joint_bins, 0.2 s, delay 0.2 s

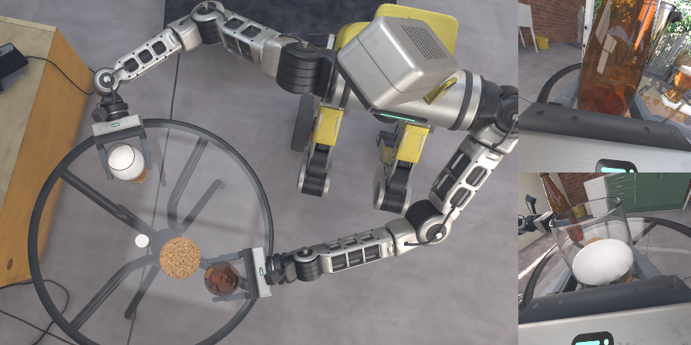R joints 136 132 -116 87 -48 70 -76, 316 -562 810, 87 44 -24, 45 -89 0, 81. L joints 58 -14 -69 55 -93 10 -39, 519 -310 808, 37 -93 -9, -93 -37 -1, 74. Torso joints 215. Camera 527 -203 2178, -19 -4 -98, -21 98 0

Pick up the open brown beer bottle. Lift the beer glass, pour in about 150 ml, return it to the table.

128 128 128 128 128 128 128 174 130 129 125 129 121 128 138 151 128
